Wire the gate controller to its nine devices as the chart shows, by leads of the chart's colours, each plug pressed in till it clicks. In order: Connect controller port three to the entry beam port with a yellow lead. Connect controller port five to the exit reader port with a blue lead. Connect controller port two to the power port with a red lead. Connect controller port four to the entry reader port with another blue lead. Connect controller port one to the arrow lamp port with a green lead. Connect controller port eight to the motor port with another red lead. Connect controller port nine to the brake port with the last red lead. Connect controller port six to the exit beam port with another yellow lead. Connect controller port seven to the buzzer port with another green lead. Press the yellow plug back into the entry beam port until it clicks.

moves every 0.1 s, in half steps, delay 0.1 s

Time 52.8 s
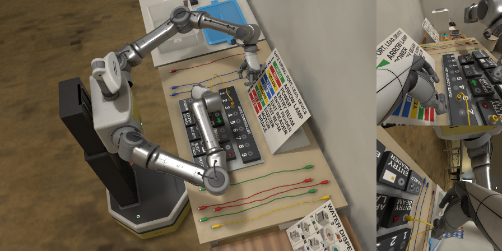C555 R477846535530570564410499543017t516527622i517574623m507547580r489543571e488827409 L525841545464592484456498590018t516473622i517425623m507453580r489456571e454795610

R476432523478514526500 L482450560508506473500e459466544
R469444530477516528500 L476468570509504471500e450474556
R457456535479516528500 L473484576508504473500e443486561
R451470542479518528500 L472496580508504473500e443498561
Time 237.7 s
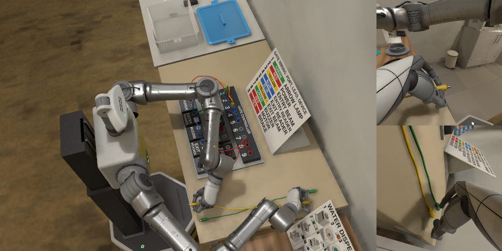C555 R582885403576564509493494600018t516527622i517575624m507547580r489543571e470847331 L460879402436576495495503600002t517463622i519438623m507451568r489453560e481822514

Lt500489496
Lt500489496
R496498501 Lt500489496
Lt500489496
R498500502t500502500i500498500 Lt500489496
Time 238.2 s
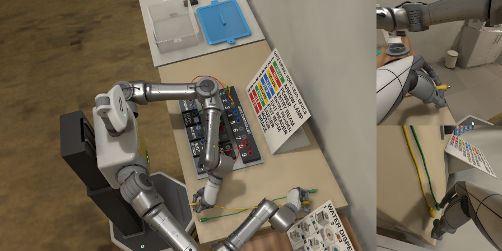C555 R582886403576564509493494600018t516527622i517575624m507547580r489543571e470847331 L460879402436576495495503600002t517463622i519438623m507451568r489453560e481822514

R498510502t501505500i501495500 Lt500489496
R497522503500498500500t501505500 Lt500489496
R497522503t501505500i501495500 Lt500489496
R498514502t501505500i500495500 Lt500489496
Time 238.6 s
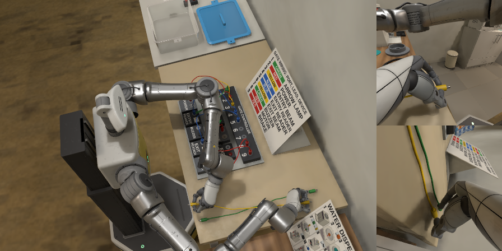C555 R582889403576564510492494599011t516531622i518570624m507547580r489543571e470849332 L460879402436576495495503600002t517463622i519438623m507451568r489453560e481822514

Rt501505500i500495500 Lt500489496
R496500501t501505500i500495500 Lt499489496
Rt501505500i501495500 Lt499490496
Rt501505500i501495500 Lt499490496
